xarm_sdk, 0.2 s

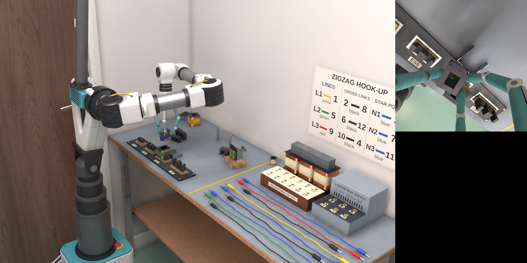R 386 -42 912, -10 -17 -98, 33 -94 13, 33, tips 0 -39 200, 13 7 199, -13 7 199. Base. Camera -622 -1761 1837, 51 75 -42, 82 -57 0
arm.set_servo_cartesian([386.4, -41.9, 912.0, 172.4, 8.4, 18.0])
arm.set_gripper_position(159)
arm.move_thumb(0.0, -38.7, 200.0)
arm.move_index(13.3, 6.7, 199.1)
arm.move_middle(-13.2, 6.6, 198.8)
base.move(0.0, 0.0, 0.0)

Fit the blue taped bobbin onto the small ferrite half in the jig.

arm.set_servo_cartesian([360.9, -2.6, 908.3, 169.6, 8.6, 8.1])
arm.set_gripper_position(88)
arm.move_thumb(0.0, -30.1, 198.8)
arm.move_index(9.5, -0.1, 196.9)
arm.move_middle(-9.6, 0.4, 196.9)
base.move(0.0, -0.1, 0.0)
